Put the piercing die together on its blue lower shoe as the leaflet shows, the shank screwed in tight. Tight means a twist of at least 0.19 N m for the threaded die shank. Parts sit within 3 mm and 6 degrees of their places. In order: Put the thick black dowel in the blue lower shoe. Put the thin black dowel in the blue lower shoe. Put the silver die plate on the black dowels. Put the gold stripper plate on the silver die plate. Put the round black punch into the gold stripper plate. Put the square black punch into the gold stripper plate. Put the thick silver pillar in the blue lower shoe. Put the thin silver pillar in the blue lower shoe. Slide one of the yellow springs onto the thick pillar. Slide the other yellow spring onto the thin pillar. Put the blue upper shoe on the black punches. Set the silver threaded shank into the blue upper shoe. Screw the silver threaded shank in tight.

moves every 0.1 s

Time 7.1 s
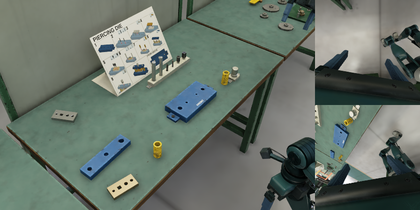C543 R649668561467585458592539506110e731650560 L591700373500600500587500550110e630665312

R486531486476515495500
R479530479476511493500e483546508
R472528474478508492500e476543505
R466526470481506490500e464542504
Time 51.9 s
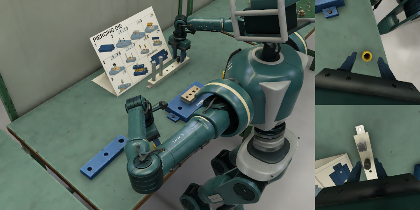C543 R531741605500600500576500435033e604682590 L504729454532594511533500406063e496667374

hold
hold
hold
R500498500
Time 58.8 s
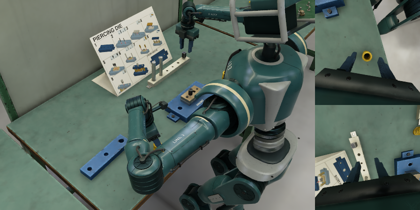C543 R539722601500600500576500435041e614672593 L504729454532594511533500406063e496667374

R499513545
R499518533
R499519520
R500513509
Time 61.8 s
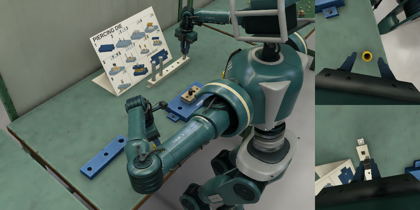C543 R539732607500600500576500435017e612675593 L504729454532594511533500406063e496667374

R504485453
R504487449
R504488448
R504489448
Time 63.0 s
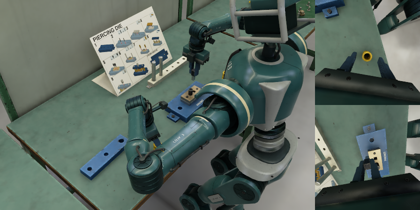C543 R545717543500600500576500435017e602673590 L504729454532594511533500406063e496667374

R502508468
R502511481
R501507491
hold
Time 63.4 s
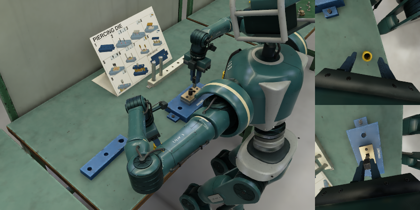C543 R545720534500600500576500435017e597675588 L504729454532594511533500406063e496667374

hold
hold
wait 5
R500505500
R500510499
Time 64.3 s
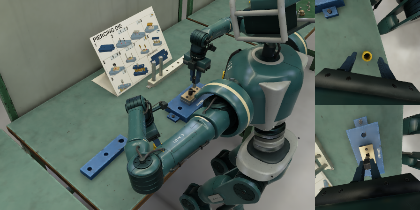C543 R545721534500600500576500435017e597675588 L504729454532594511533500406063e496667374

R500511499
R500510500
R500510500
R500511500
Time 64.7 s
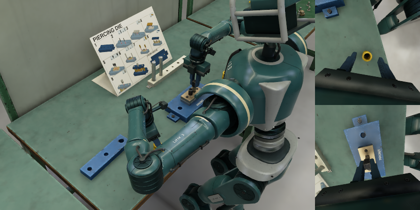C543 R545726533500600500576500435017e597678588 L504729454532594511533500406063e496667374

R500513500
R500514500
R500509500
hold
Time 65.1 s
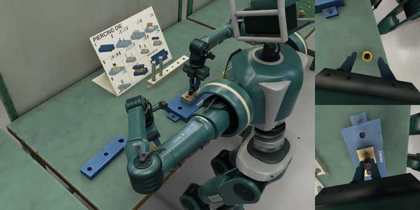C543 R545731533500600500576500435017e598681588 L504729454532594511533500406063e496667374

hold
hold
R500504501
R500508501
R500506500
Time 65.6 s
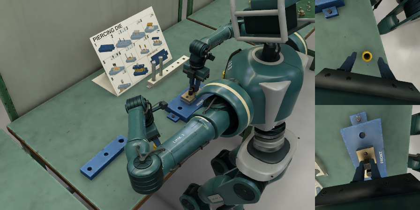C543 R545733533500600499576500435017e598682588 L504729454532594511533500406063e496667374

R500502500501500500523
hold
hold
hold
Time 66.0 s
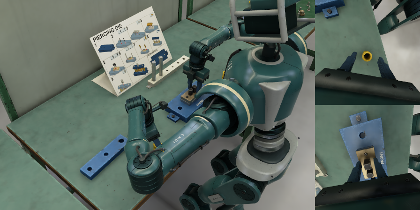C543 R545733534500600500576500435040e598682588 L504729454532594511533500406063e496667374

R500498500
R500488500
R498476501500500500504
R490469507
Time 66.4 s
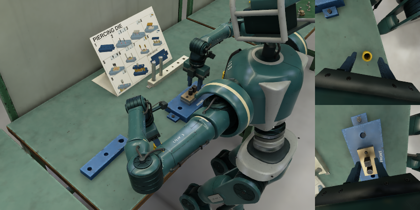C543 R545728534500600500576500435044e597679588 L504729454532594511533500406063e496667374

R481468514
R470474522
R461481528
R457485531
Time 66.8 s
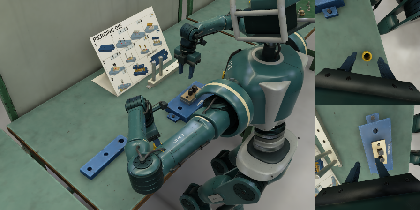C543 R533717542500600500576500435044e593673587 L504729454532594511533500406063e496667374

R456486532
R457486531500500501500
R457487531
R456489532
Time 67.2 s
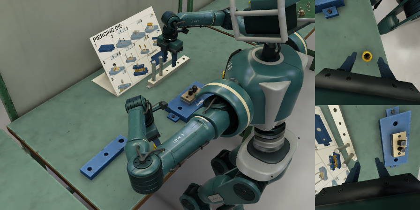C543 R514711556500600500576499435044e584668582 L504729454532594511533500406063e496667374

R458492531
R466502525
R476511517
R487510509
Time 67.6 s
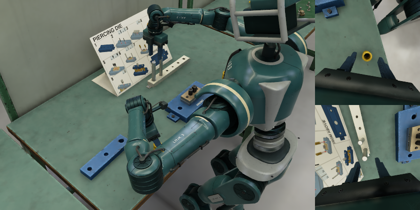C543 R500711566500600499576499435044e574666575 L504729454532594511533500406063e496667374

R495505504
hold
hold
hold
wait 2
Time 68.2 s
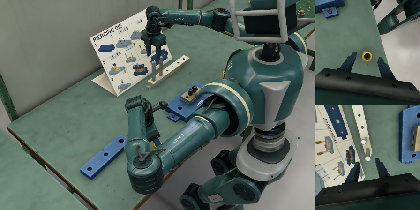C543 R498712567500600500576500435044e573666574 L504729454532594511533500406063e496667374

R500510500
R500521500
R500525500
R499523500
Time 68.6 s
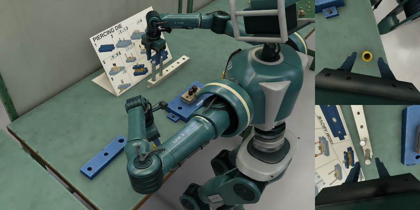C543 R498719567500600500576500435044e573670574 L504729454532594511533500406063e496667374

R500522500
R500519500
R500512500
hold
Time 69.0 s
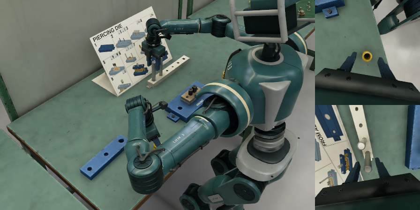C543 R498727567500600500576500435044e573674574 L504729454532594511533500406063e496667374

R500500500
R500499500500500500467
hold
R500500500
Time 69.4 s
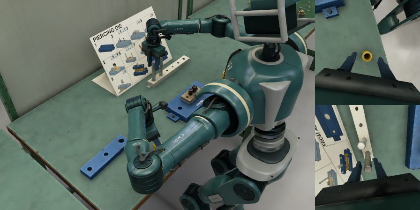C543 R498727567500600500576500435036e573673574 L504729454532594511533500406063e496667374

hold
hold
hold
R500498500
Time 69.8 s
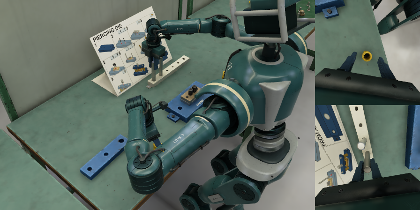C543 R498727567500600500576500435020e573674574 L504729454532594511533500406063e496667374

R500488500
R502476497
R509473484
R517477469
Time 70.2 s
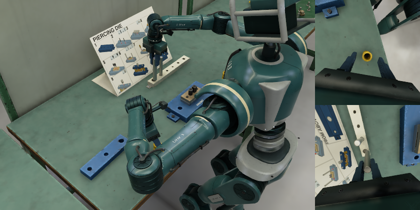C543 R501719563500600500576500435020e574670576 L504729454532594511533500406063e496667374

R523483460
R525487455
R527489453
R527489452
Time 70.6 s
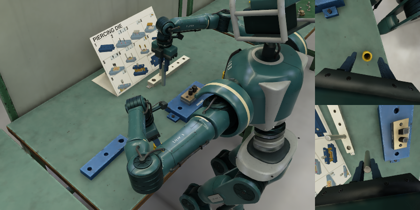C543 R512713544499600501576501435020e578669578 L504729454532594511533500406063e496667374

R527489452
R527490452e496494497
R526491453e493485495 Le499496501
R525495454e491485493 Le500500500
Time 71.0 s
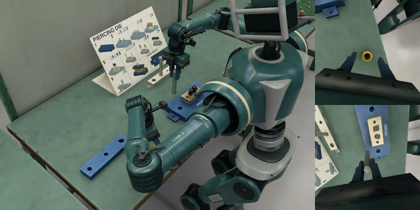C543 R523709524499600500576501435020e576666577 L504729454532594511533500406063e496666374

R520504463e491497493
R514510475e493504494
R508509487
R503503495
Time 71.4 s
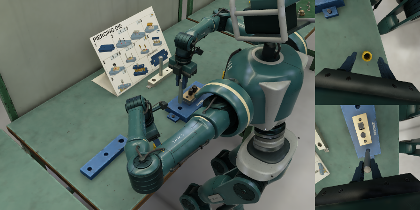C543 R529712514500600500576500435020e573666575 L504729454532594511533500406063e496667374

R500500499
hold
hold
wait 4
R500505499
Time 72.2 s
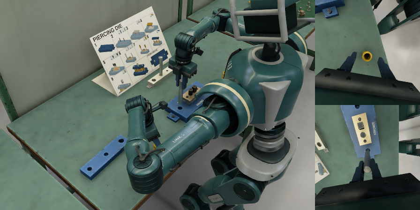C543 R528713514500600500576500435020e573666575 L504729454532594511533500406063e496667374

R501510499
R501512499
R500510499
R500510500
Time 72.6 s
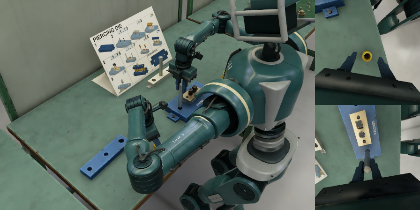C543 R529718514500600500576500435020e573669575 L504729454532594511533500406063e496667374

R500509500
R500510500
R500512500
R500514500
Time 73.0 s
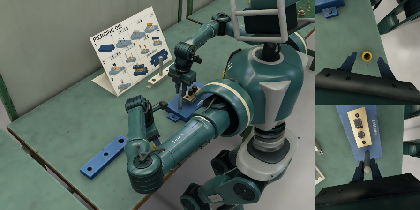C543 R529723514500600500576500435020e573671575 L504729454532594511533500406063e496667374

R500513500
R500507500
R500502500
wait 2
R500503500500500500522
